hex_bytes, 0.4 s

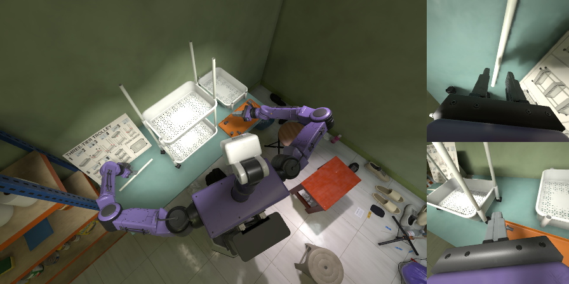R 115 1064 722, -85 45 27, 31 0 95, 0. L -546 1185 374, 22 94 26, -77 0 64, 36. Base. Camera 1259, -2 90 44, 100 2 0

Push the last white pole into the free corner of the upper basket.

800800800800800800FFF76C805A248008008009CA800800800
